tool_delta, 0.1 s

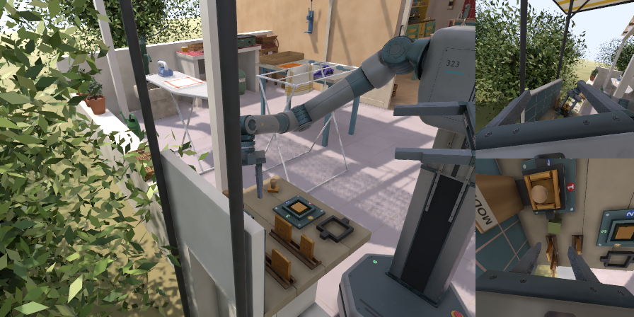R 20 640 860, 4 92 -40, 93 11 35, 70. L 334 261 565, -92 12 38, 33 -30 89, 128. Camera 1583, -2 49 87, 100 4 0

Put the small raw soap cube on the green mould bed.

R516493552488505496500 L500500500500500500500
